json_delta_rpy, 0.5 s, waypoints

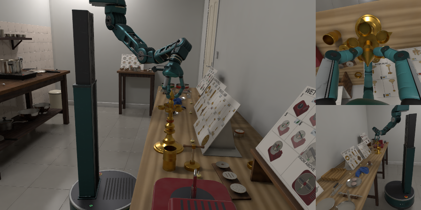R 378 -465 281, -1 0 -100, 73 69 0, 27, tips 0 -23 152, 18 10 151, -19 11 151. Base. Camera 194 -1569 535, 10 96 -26, 99 -10 4

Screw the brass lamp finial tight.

{"arm": {"position": {"x": -1.2, "y": 0.4, "z": -0.5}, "rotation": {"roll": -0.2, "pitch": -0.1, "yaw": 62.0}, "grip": 0.22, "thumb": {"thumb_x": 0.0, "thumb_y": -2.4, "thumb_z": 0.1}, "index": {"index_x": 3.3, "index_y": 1.5, "index_z": 0.1}, "middle": {"middle_x": -2.3, "middle_y": 1.5, "middle_z": 0.1}}, "base": {"forward": -0.2, "left": 0.0, "turn_left": 0.0}}
